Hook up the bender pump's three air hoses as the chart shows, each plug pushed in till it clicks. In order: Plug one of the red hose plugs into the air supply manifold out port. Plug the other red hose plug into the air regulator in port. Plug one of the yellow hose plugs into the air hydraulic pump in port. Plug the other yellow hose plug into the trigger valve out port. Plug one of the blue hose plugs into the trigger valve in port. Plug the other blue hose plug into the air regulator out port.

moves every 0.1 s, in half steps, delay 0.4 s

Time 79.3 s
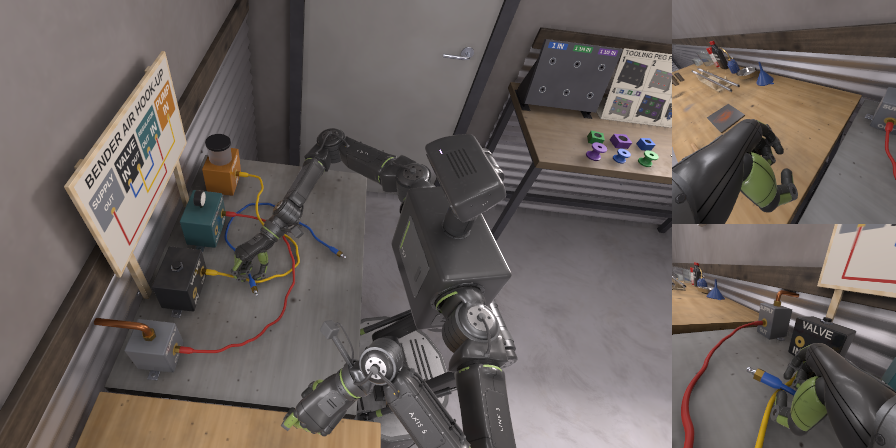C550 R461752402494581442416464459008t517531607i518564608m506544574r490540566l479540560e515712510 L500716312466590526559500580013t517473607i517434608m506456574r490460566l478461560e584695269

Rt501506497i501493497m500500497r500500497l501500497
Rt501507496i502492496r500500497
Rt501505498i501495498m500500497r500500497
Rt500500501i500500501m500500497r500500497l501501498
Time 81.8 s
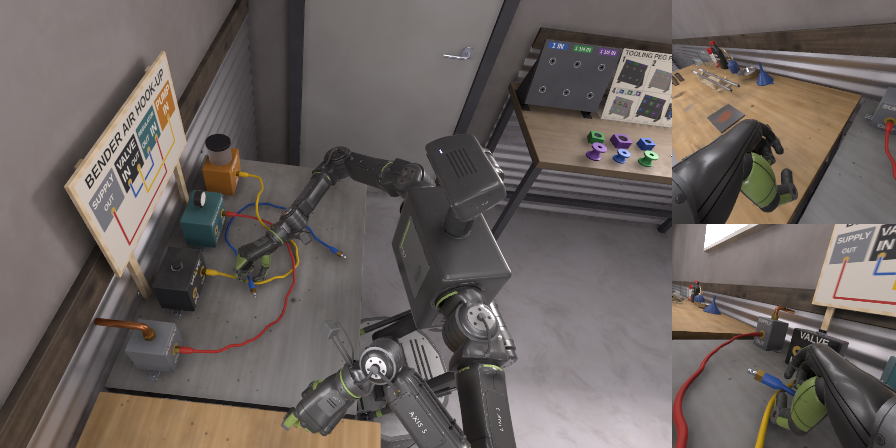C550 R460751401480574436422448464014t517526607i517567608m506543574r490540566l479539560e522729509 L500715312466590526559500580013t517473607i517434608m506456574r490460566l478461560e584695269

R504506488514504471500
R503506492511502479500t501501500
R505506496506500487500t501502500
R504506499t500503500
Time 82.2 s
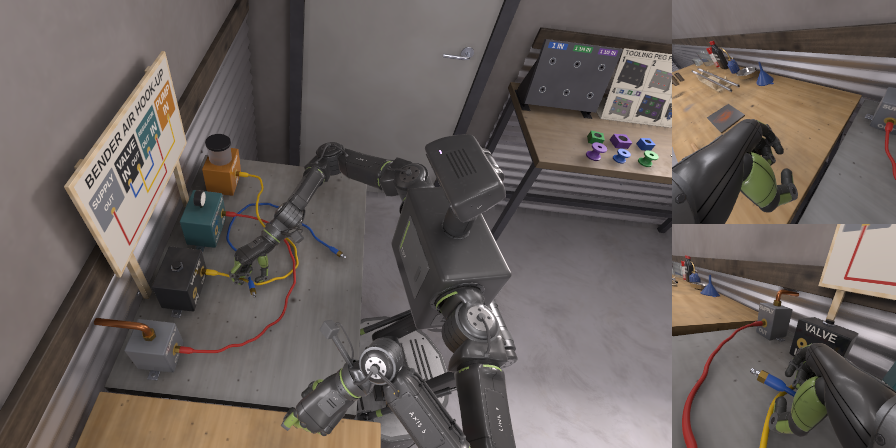C550 R461751398498585447412474461019t516522606i517569608m506543574r490540566l479539560e512720504 L500715312466590526559500580013t517473607i517434608m506456574r490460566l478461560e584695269

Rr501500500
R503500501500500500500
hold
hold
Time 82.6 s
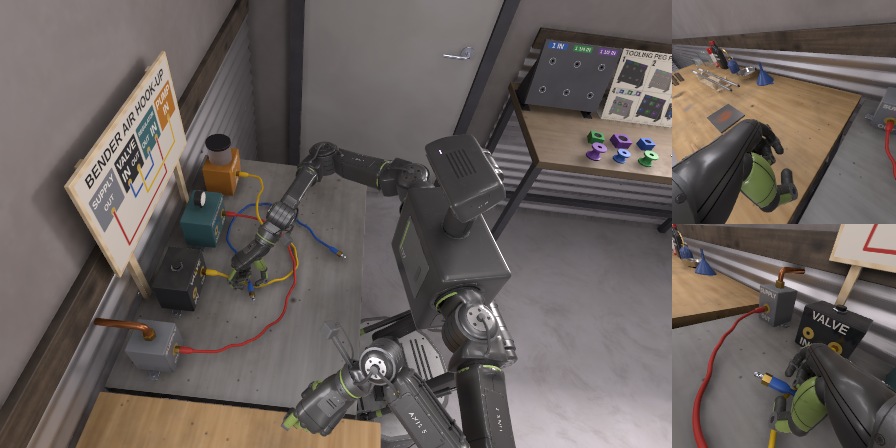C550 R462753396509588453408489461018t517523606i517569608m506543574r490540566l479539560e509718501 L500716312466590526559500580013t517473607i517434608m506456574r490460566l478461560e584695269

R501500497499500513500
R501500497497500527500r499500499
R501500497495500532500
R503500497494498530500r499501500
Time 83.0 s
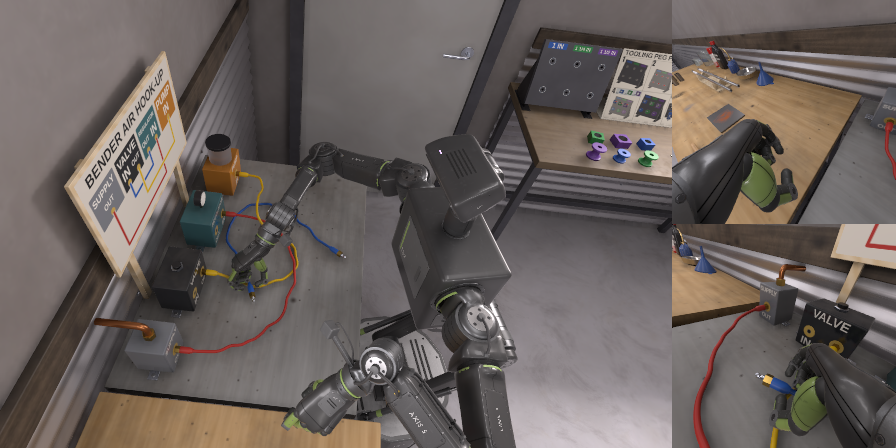C550 R462753396510588453408489461016t517525606i517569608m506543574r491540566l479539560e509719500 L500715312466590526559500580013t517473607i517434608m506456574r490460566l478461560e584695269

R503500497497498525500
R501500497498500518500
R502500499499500509500t500500501
hold
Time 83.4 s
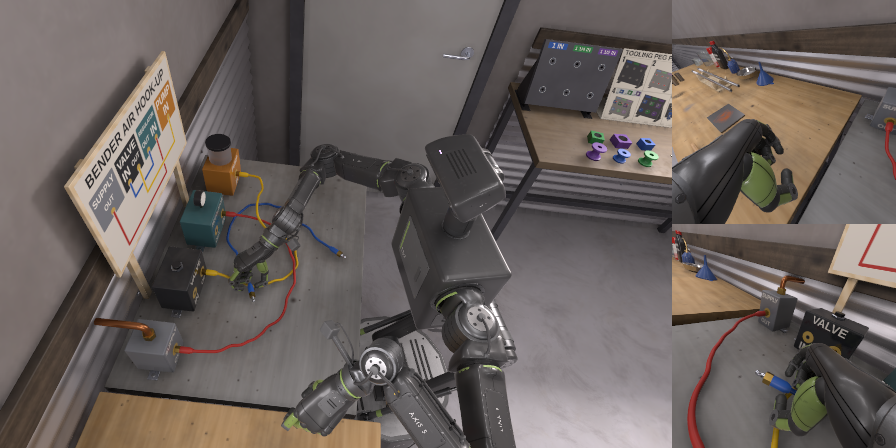C550 R462753396495587451411474462016t517525606i517569608m506543574r490540566l479539559e511722502 L500715312466590526559500580013t517473607i517434608m506456574r490460566l478461560e584695269

hold
hold
hold
R502502499502504495500t500502499i500498499
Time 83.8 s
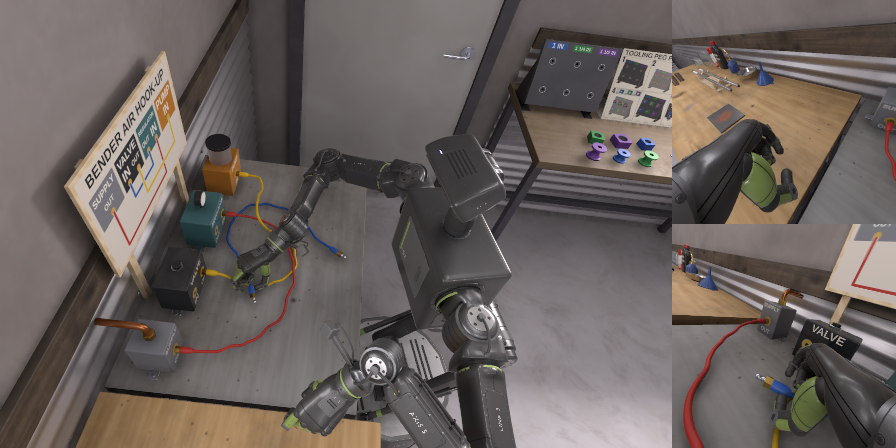C550 R462753395484585450416462461016t517525606i517569608m506543574r490541566l479539559e513726502 L500715312466590526559500580013t517473607i517434608m506456574r490460566l478461560e584695269

R503506497504508488500t500506498i501495498m500500498r500500498l500500498
R504508494504508483500t500503499i500498500m500501500r500499500l501500500
R504508494505508485500t501506498i501495498m500500498r500500498l500500498
R505506496504506488500t501498501i500501502m500500501r500500501l500500501
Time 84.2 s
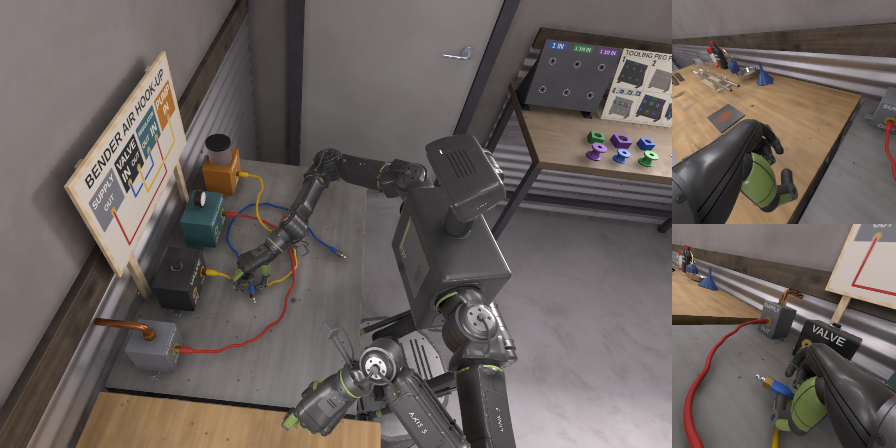C550 R462753395484585450416462461016t517525607i517569608m506543574r490541566l479539559e513726502 L500715312466590526559500580013t517473607i517434608m506456574r490460566l478461560e584695269

R505506496503504490500
Rt501495502i499503502
Rr501499501
Rt501497501
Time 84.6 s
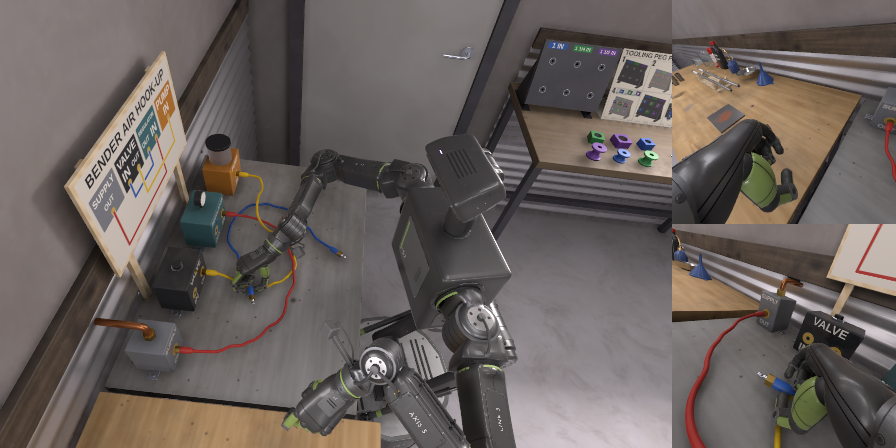C550 R462755394491589454410474466009t516530605i518565606m506543573r490540565l479539558e510725499 L500715312466590526559500580013t517473607i517434608m506456574r490460566l478461560e584695269

Rt500500499
Rt500501500
Rr500500499
Rt500501500
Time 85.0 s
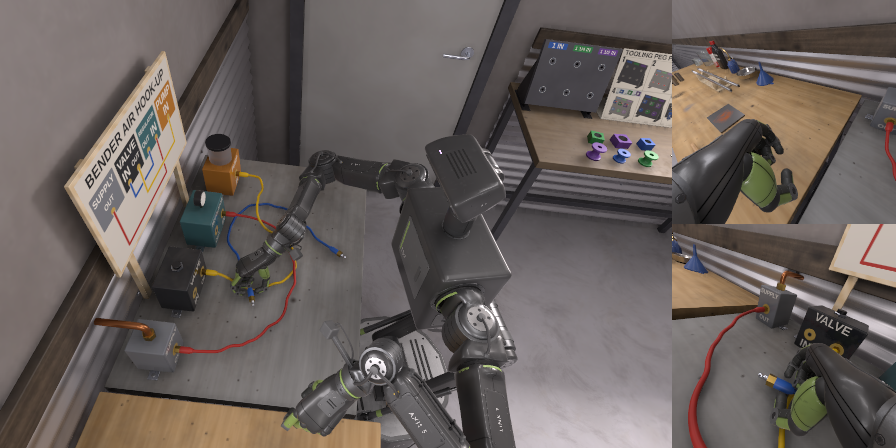C550 R462756394494589456409477466014t517526607i517567608m506543574r490541567l478539559e509725498 L500716312466590526559500580013t517473607i517434608m506456574r490460566l478461560e584695269

hold
R504502500r499500499
R504504499504502500500
R502508495509504501500r499500498
R502510493511506500500
R502510493510506498500
R502508495506502500500r500499499
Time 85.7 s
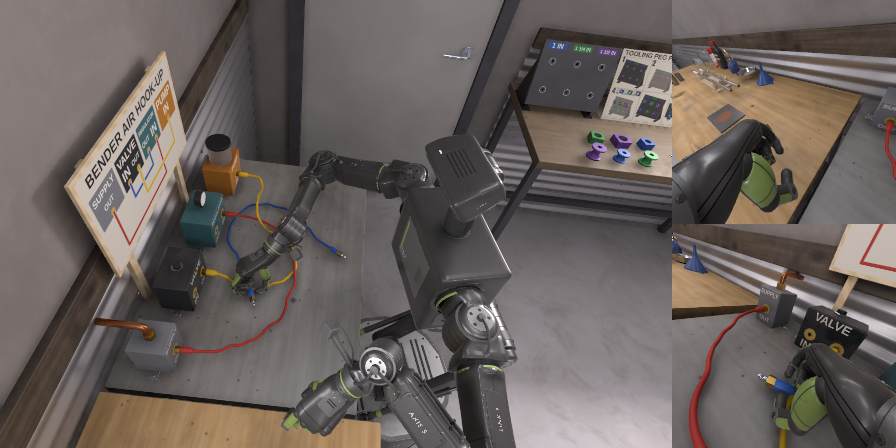C550 R462756394493590456409477467013t518527606i517567608m506543574r490540567l478539559e509725497 L500716312466590526559500580013t517473607i517434608m506456574r490460566l478461560e584695269

R501506497504500500500
Rr501499500
Rt499500500m500501500
hold
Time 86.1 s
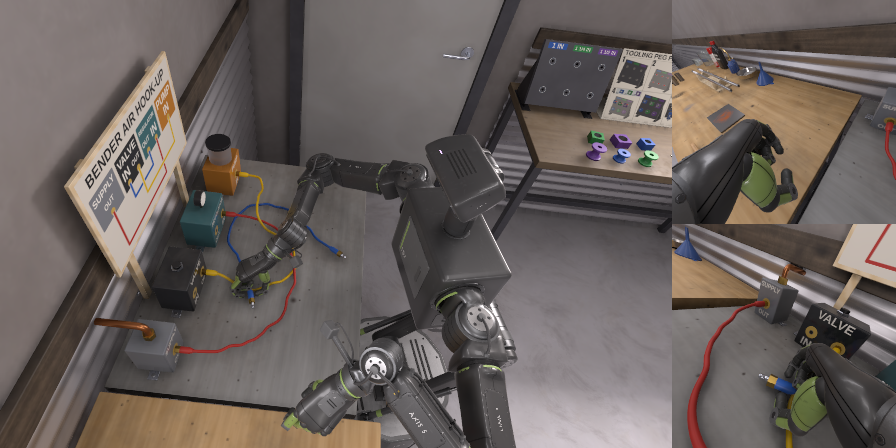C550 R462758393491593463408479468013t518527606i517567608m506543574r489541566l478539559e507725493 L500716312466590526559500580013t517473607i517434608m506456574r490460566l478461560e584695269

hold
hold
Rm499500501
Rt500505500i501495500
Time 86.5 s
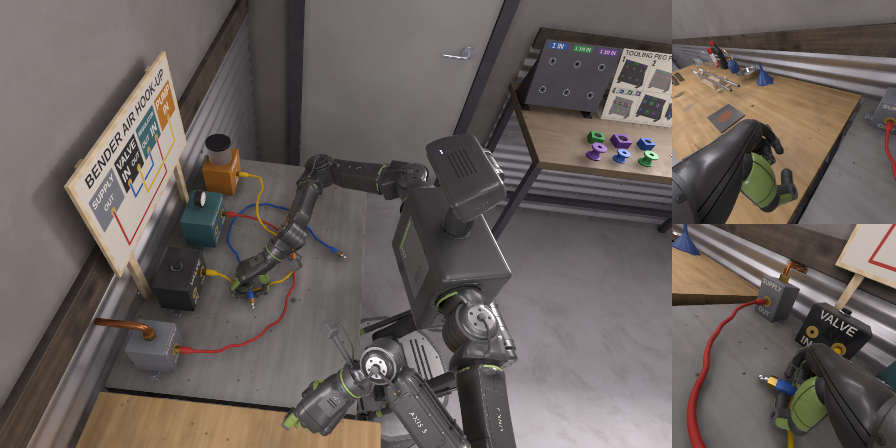C550 R462758393491593465408479468014t518527606i517567608m506544574r490540566l478539559e506725493 L500715312466590526559500580013t517473607i517434608m506456574r490460566l478461560e584695269

R504506499
Ri501494500
R504506499i500494500m501500500
Rt500498500i501494500
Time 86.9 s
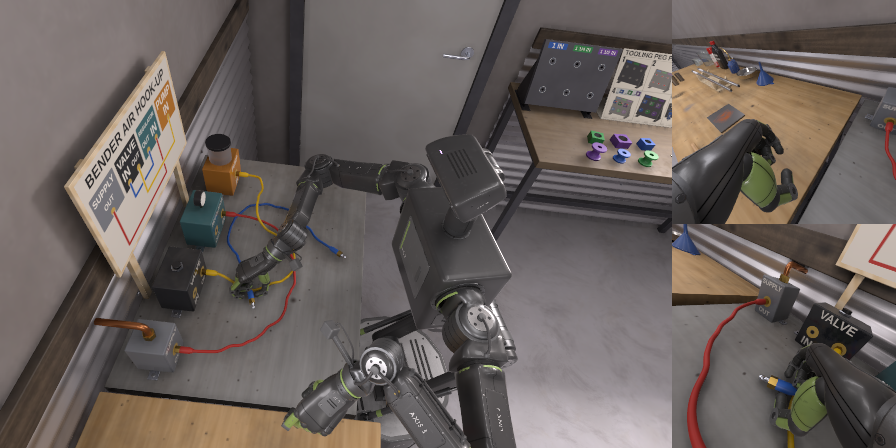C550 R462758393491593465408479468014t517527606i517567608m506544574r490540566l478539559e506725493 L500715312466590526559500580013t517473607i517434608m506456574r490460566l478461560e584695269

Ri501494500
Rt500500499i500498499
Rt501512495i502489493m500500498r500501499l501500499
Rt502522489i504481486m500500497r500500497l501500497
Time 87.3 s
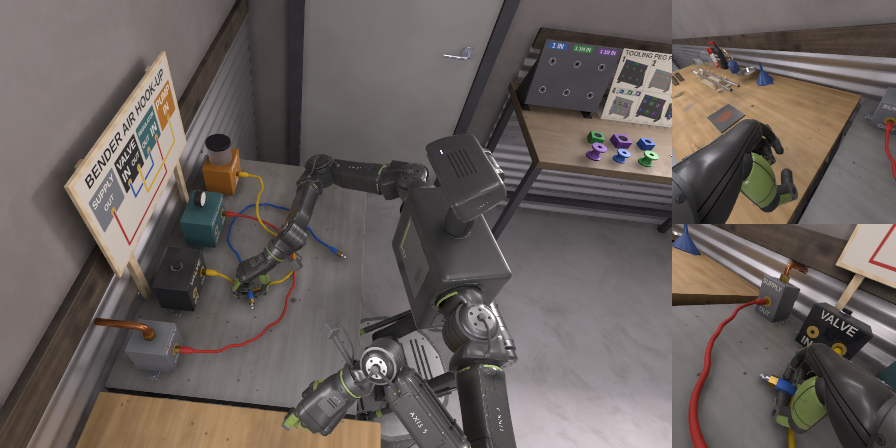C550 R462758392491593465408479468007t518530607i518560609m506544574r490540566l478539559e506725493 L500715312466590526559500580013t517473607i517434608m506456574r490460566l478461560e584695269

Rt503528484i505477481m500500497
Ri505477482m500500497r500500497
Ri505476482m500500497r500500497l500500498
Rm500500497l500500498
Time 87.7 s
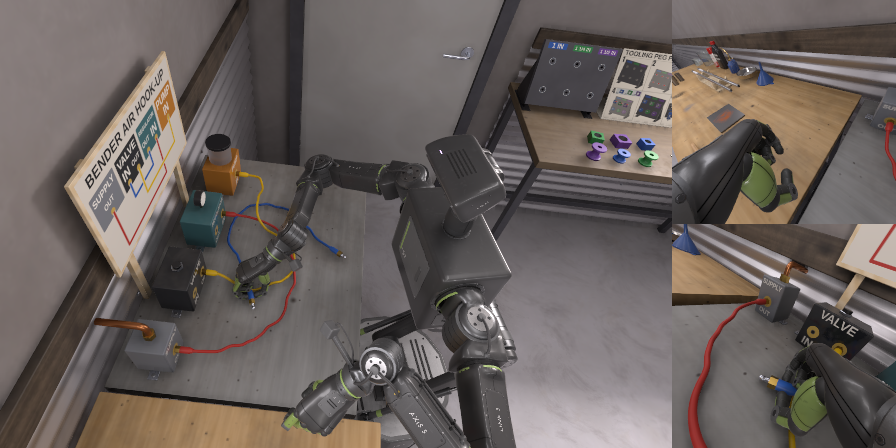C550 R462758392491593465408479468005t518531606i519557607m507544573r491540565l479539559e506725493 L500715312466590526559500580013t517473607i517434608m506456574r490460566l478461560e584695269

Rt504526484m500500497r500500497l500500498
Ri506475481m500500497l500501498
R502498499499502498500t504525483m500500497r500500497l500501498
R499482503499504498500
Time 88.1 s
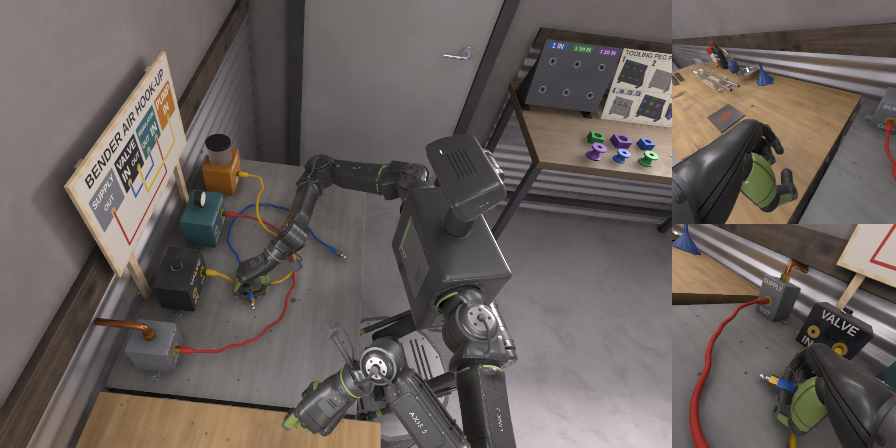C550 R462758392491593465408479468003t517533606i519557608m507544570r491540562l479540556e506725493 L500715312466590526559500580013t517473607i517434608m506456574r490460566l478461560e584695269

R498466505501508497500m500500497r499501497l500501498
R498458505502524493500t503524485i506476483l500501498
R501458502502538489500t502521487i505478485m500501498
R501460497501544487500t502517490i504481488m500501498r500501499l500501498
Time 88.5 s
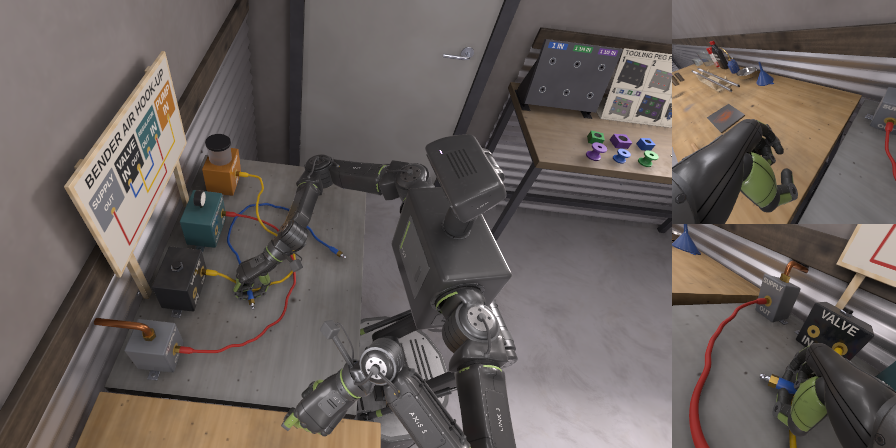C550 R462758392491593465407480469002t517534606i518558608m507544566r491540560l479540554e506725492 L500715312466590526559500580013t517473607i517434608m506456574r490460566l478461560e584695269

R499464498501546485500t503520488i505479486m500501499
R497468499500546483500t503522486i505477483r500502499l500500499
R497470497498546484500t504524484i506475481
R495472498496548484500t504525483i507474480e477460451
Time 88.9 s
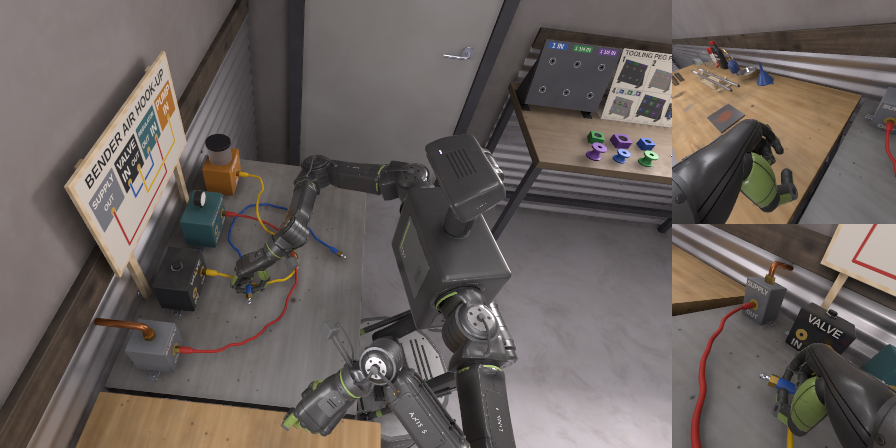C550 R462751393491594468402485485002t518534606i518558608m507544563r490541557l478541552e503722488 L500715312466590526559500580013t517473607i517434608m506456574r490460566l478461560e584695269

R495474498496548484500t503523485i505476482e478444459
R492476497494546485500t503521487i505478484e482444458
R490478495492546486500t502517490i504481488r500501499e486450458
R487482494491548487500t502512493i503485491e489448459
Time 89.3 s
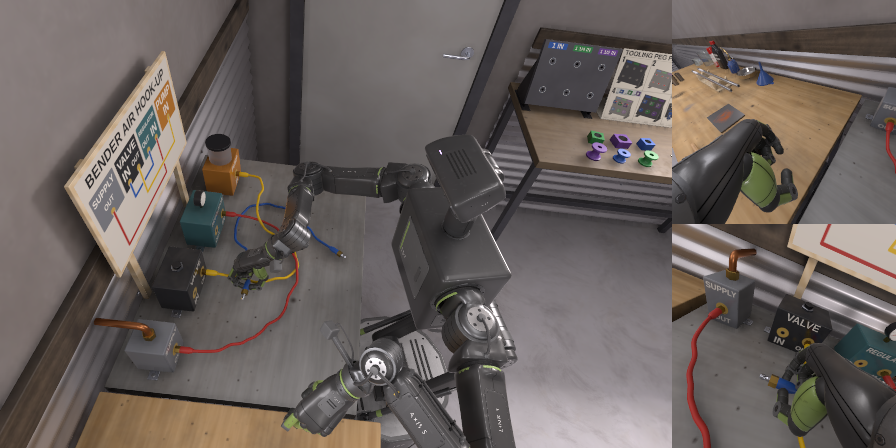C550 R461743392492595470403500524003t517534606i518558609m507545562r490543556l478542550e496716473 L500716312466590526559500580013t517473607i517434608m506456574r490460566l478461560e584695269

R484486493491548487500t502512494e492450462
R484492491489546489500i503485491e494458464
R484494491487546490500e497462465 Le500500500
R482500492486546491500e499470470
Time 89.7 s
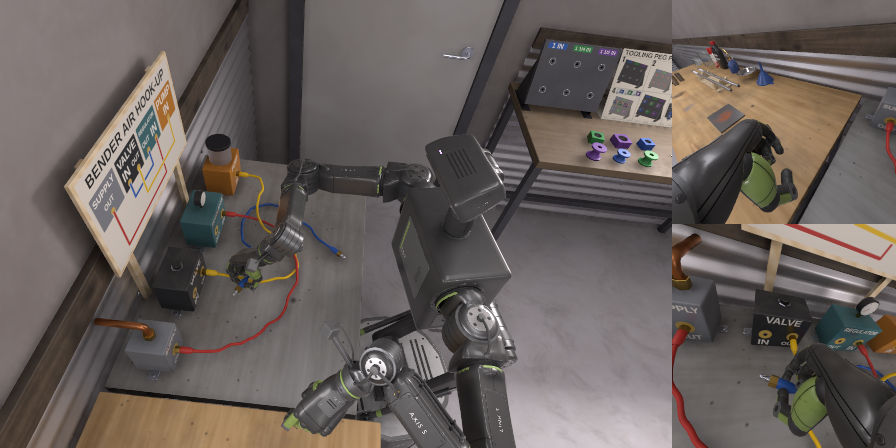C550 R458739390492595469418512557003t517534606i518558609m507545562r490543555l478542550e493704465 L500715312466590526559500580013t517473607i517434608m506456574r490460566l478461560e584695269

R482502492486546492500e500470468
R483508494484546493500e501470470
R483512496484548493500e503480473
R483512496483548496500t502514492i503484490r500500501e501496474
